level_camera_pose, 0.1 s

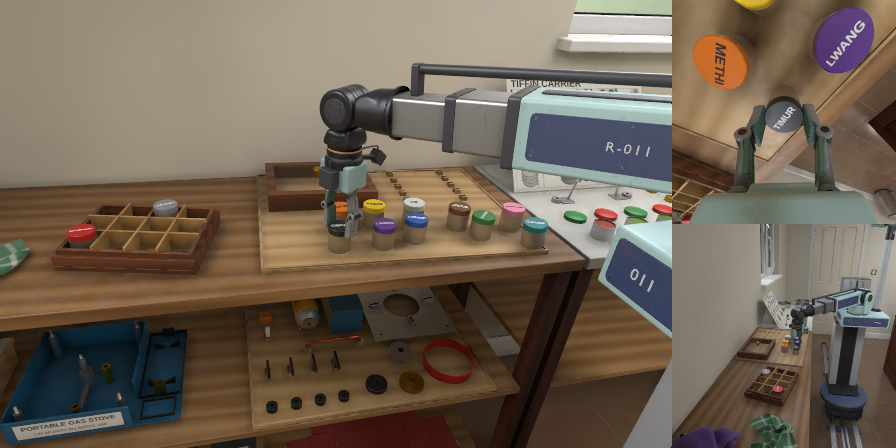R 25 425 763, 0 100 0, 71 1 -70, 45. Base. Camera 487, 2 49 87, 100 -4 0
R506606441500600500571501430045 B500500500

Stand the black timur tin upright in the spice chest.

R506605441500600500571500430035
